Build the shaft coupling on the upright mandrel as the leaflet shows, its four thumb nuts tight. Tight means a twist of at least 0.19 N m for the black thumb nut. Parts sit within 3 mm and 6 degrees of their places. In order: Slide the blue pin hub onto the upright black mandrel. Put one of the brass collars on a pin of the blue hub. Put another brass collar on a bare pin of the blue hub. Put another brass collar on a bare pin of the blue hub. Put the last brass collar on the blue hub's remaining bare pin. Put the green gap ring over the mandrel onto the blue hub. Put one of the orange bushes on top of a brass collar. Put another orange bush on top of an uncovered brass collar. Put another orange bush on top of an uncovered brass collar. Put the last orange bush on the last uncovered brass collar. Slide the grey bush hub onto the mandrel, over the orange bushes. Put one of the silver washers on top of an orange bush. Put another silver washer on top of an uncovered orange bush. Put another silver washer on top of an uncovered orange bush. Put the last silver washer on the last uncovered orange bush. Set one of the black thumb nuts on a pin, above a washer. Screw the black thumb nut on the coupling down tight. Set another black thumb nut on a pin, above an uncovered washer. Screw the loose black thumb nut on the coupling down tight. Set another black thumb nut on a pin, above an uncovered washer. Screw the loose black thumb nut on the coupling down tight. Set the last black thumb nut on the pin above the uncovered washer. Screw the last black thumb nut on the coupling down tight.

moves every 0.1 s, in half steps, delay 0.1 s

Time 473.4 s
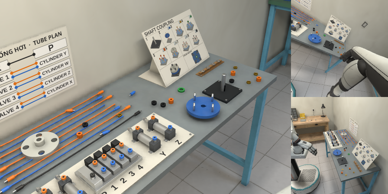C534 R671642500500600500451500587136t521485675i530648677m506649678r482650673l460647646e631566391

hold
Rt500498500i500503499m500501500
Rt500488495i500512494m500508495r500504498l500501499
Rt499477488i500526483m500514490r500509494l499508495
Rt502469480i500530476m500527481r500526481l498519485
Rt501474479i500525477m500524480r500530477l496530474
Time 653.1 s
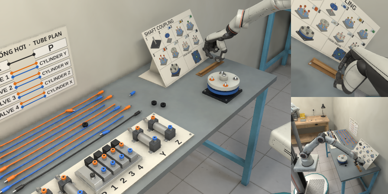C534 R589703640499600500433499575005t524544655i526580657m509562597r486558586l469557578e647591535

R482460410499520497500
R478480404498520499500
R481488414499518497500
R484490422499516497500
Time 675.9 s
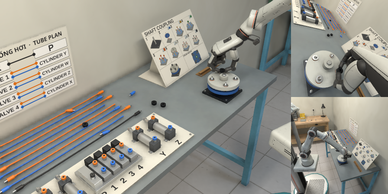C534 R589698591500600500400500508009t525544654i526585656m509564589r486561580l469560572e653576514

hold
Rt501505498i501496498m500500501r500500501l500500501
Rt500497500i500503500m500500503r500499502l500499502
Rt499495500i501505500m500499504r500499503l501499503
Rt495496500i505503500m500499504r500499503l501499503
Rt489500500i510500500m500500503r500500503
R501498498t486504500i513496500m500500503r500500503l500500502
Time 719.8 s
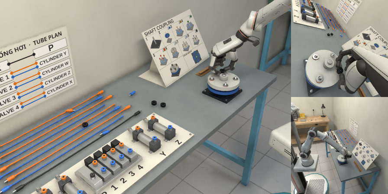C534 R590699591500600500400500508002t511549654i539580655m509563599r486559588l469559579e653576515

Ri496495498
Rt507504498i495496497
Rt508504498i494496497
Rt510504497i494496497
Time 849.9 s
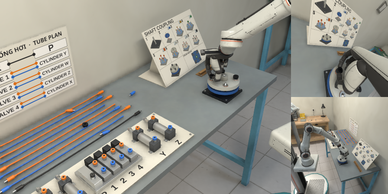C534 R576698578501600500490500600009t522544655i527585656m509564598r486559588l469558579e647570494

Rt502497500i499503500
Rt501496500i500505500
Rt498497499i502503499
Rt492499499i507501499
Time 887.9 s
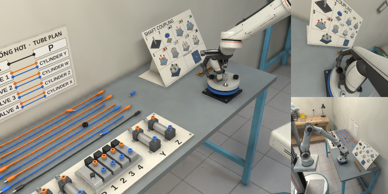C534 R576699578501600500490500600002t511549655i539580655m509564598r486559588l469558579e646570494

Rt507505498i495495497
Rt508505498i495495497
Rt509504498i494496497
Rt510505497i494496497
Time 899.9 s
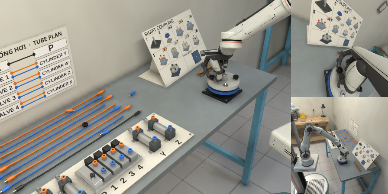C534 R576699578501600500490500600003t512549655i537581656m509564598r486559588l469558579e646570494

R503500499t511504497i494496497
Rt511505497i494495497
Rt510506497i495494497
Ri497494497
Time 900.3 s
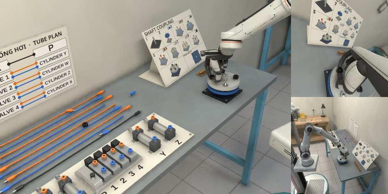C534 R576699578501600500490500599008t519545655i529585656m509564598r486559588l469558579e646570494

Rt505505498i499495498
Rt503500499i499501499
Rt503496500i500505500
Rt503496500
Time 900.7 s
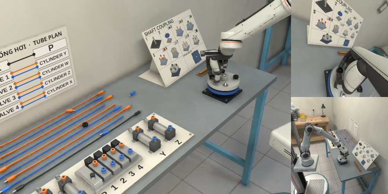C534 R576699578501600500490500599010t522544655i525586656m509564598r486559588l469558579e646570494

hold
hold
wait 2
Rt499501500i499501500m500499503r500499501l500500501
Ri499502500m500499507r500500503l501498504
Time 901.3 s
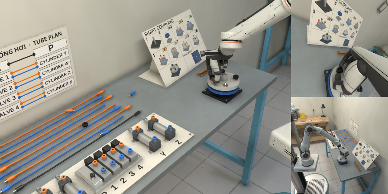C534 R576699578501600500490500600016t525540655i526590656m509564598r486559588l469558579e646570494

Rm500499506l501498504
R502498501499496502500t500498499i499503500m500500503r500500503l501498504
R502498501501486503500m500500501
R500496500501478503500r500499502
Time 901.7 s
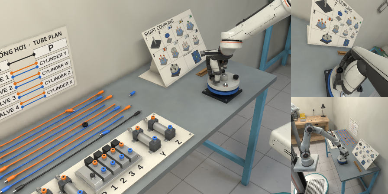C534 R576699578500600500489500599016t524540655i525593656m509562605r486559592l470556583e646570494

R500496500500476500500
R502496501500480500500r500499501
hold
R503498499499498502500
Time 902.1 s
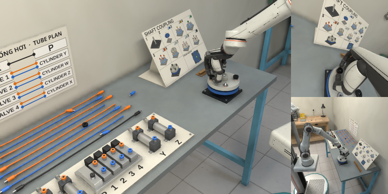C534 R575699579500600500473500596019t524538654i524594656m509562605r486558593l470555584e649570493

hold
hold
hold
Rt500505500i500496500
hold
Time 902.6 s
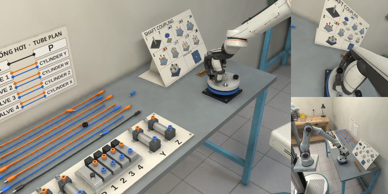C534 R575699579499600500472500596018t524539654i524594656m509562605r486557594l470555584e649570493

Ri500495500
R502498501t500499500i501495500
Rt500497500i501495500
Ri501495500
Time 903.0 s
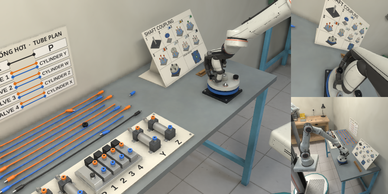C534 R575699579499600500472500596013t524541654i525589657m509562605r486557594l470555584e649570493

Ri500495500
Ri500495500
Rt500505499i500497498r500500499
Rt501512497i502492495m500500496r500500496l501501497
Rt502519494i503486492l501501496
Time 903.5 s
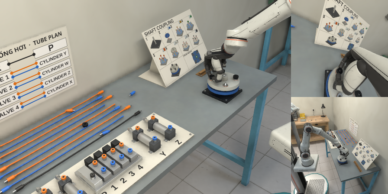C534 R575699579500600500472500596010t524542654i525584656m509562604r486557593l470556584e649570494

Rt502520492i503483490m500500495r500500496
Rm500500495r500500496l501501496
Rt503519492i504481490r500500496
Ri504481491m500500496r500501496l501501497
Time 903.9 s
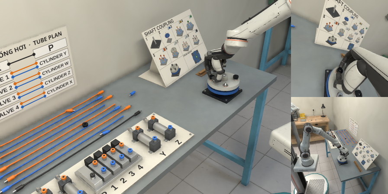C534 R575699579499600500472500596008t524544654i525584656m509562598r486557588l470557579e649570494

Rm500500496r499501496l500501497
hold
R501498498500504500500t502519492m500500496r499501496l500501497
R501498498500516500500m500500496l500501497
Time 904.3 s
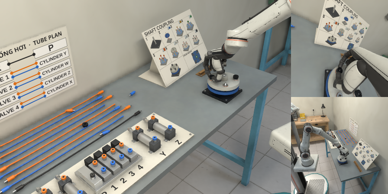C534 R576699579499600500473500596008t525544654i528584657m509562594r486558584l470558576e649570493

R501500498500526500500
R501500498500530500500m500501497r500502498l500501498
R501500498500530500500
R503500499498530499500
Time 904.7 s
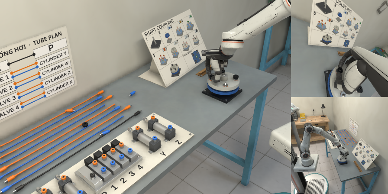C534 R575699578499600500494500600008t522545654i529584657m509563589r486560580l469560572e646570494

R503500499499526497500
R504500500501514498500t507519492m500501500r499501499
hold
hold
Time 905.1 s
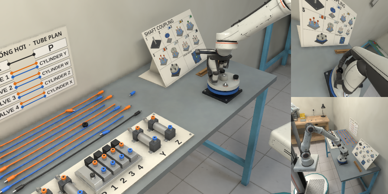C534 R575699579499600501506499600008t524545654i529583656m509564589r485561579l469560572e644571495

R505498498498512499500
R505500498498524499500
R507500498500528500500
R508500496499526502500
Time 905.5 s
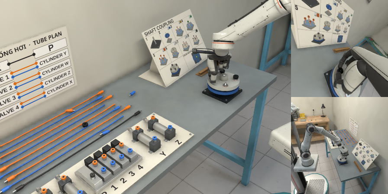C534 R575699578500600501520500598007t524545654i529583656m509564589r485561579l469560572e641572496

R508500496500516500500
hold
R510500497498502499500
Rt506519491i500483490
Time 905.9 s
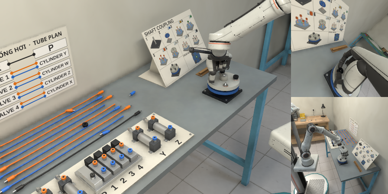C534 R575699578500600500526500597007t523545654i529583656m509564589r485561579l469560572e640573496

hold
R510500497500504500500
R510500497500514500500
R510500495499522502500
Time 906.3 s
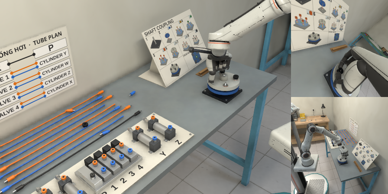C534 R575699579500600500528500596008t525545654i527583656m509564589r485561579l469560572e639573496

R508500495499516502500
R510500497500508500500
Ri502483491
hold
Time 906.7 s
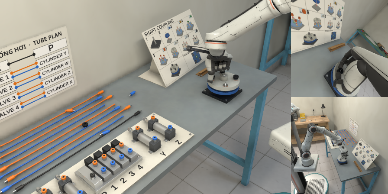C534 R575699579500600501536500593008t525545654i527583656m509564589r485561579l469560572e637574497

R503498499500500500500
hold
hold
hold
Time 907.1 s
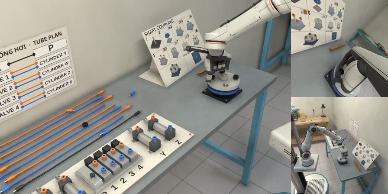C534 R574699579500600501535499594003t530548653i526581655m509564589r485561579l469560572e637574497

Rt499515494
Rt499510496i502490495
Rt500502499i501497499
Rt500499500i500501500
Rt500499500
Rt499499499i499502499r501500500l499500500
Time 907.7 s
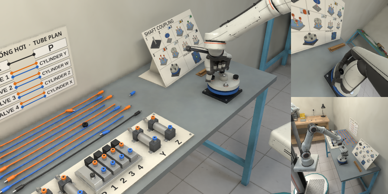C534 R574698579500600501536499593006t531546654i526583656m509564589r485561579l469560572e637574497

Rt499498500i499502500
Rt497493501i499509500m500499504r501499502l500499502
Rt494490502i498512500m500499508r501495505l501497507
Rt492490502m500499508r499497509l501498505
